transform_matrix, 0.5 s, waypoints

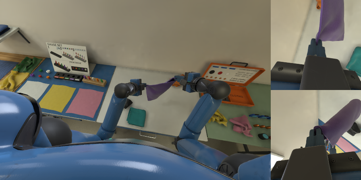R 509 -166 1201, 67 45 -59, -61 -12 -78, 4. L 483 23 1117, 66 -42 -62, -73 -17 -66, 3. Base. Head 10 58. Camera 98 12 1668, 52 9 -85, 17 -98 0
right matrix: 0.424 -0.610 0.669 0.509 -0.883 -0.115 0.455 -0.166 -0.200 -0.784 -0.588 1.201; gripper: 0.004
left matrix: -0.170 -0.732 0.660 0.483 -0.890 -0.174 -0.422 0.023 0.423 -0.659 -0.622 1.117; gripper: 0.003
base: 0.000 0.000 0.000
head: 0.174 1.013

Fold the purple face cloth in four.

right matrix: 0.256 -0.742 0.619 0.491 -0.843 0.142 0.519 -0.172 -0.473 -0.655 -0.589 1.164; gripper: 0.000
left matrix: -0.279 -0.727 0.628 0.477 -0.926 0.031 -0.376 0.038 0.254 -0.686 -0.682 1.120
head: 0.176 1.013
